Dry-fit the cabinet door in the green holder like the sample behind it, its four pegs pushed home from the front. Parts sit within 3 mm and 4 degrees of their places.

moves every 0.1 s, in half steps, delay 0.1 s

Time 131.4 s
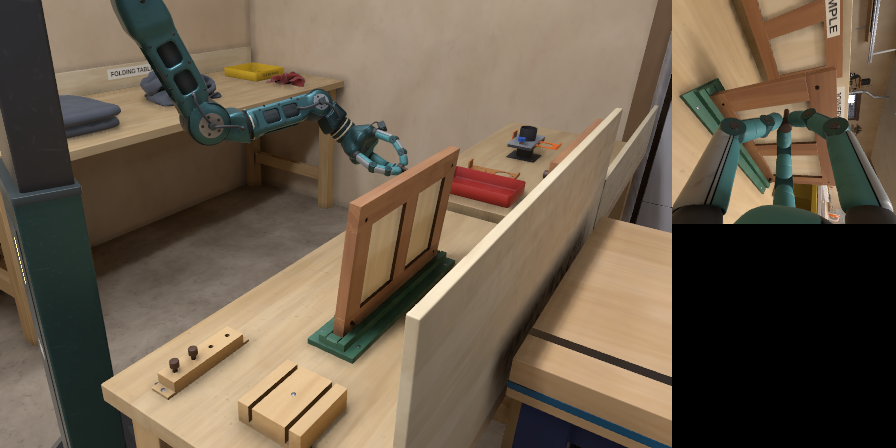C525 R539604550575529441473431432009t500489651i513507651m489506652e433577540

Ri465482471m535483470
R500508498i465482471m535483470e500508498
R500520498i465482471m535483470e500520498
R500534500i465482471m535483470e500534500
R500546500i465482471m535483470e500542500
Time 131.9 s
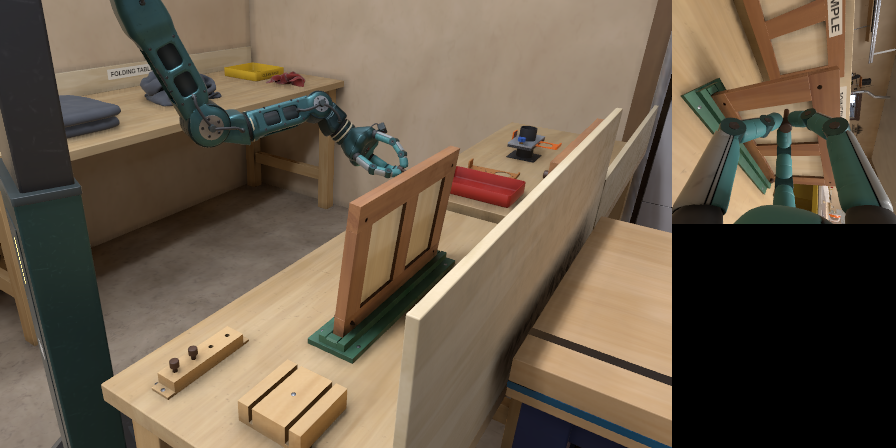C525 R539607550575529441473432432009t500489651i512507651m489506652e433581540

R500554500i465483471m535483470e500544500
R500552500i465483471m535483470e500544500
R500546500i465483471m535483470e500544500
R500544500t500524484i465483471m535483470e500544500
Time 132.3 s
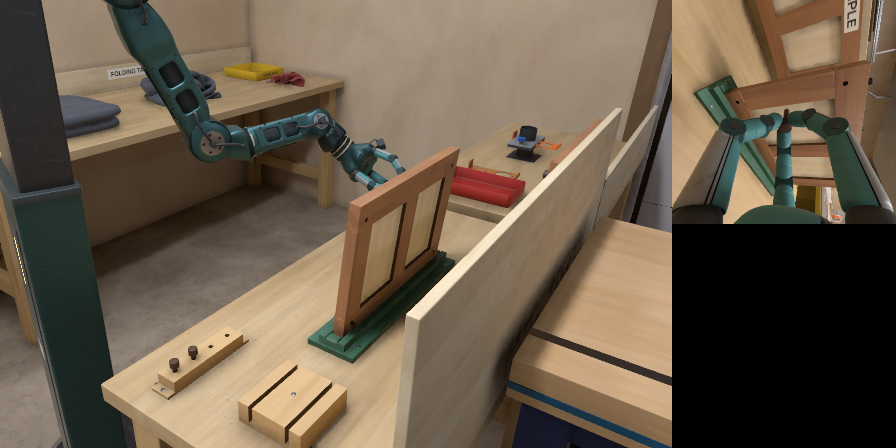C525 R539617550575529441473431432009t500489651i513507651m489506652e433590540

R500542500i465483471m536483470e500544500
R500544500i465483471m536483470e500544500
R500542500i465483471m536483470e500544500
R500540500i465483471m536483470e500544500
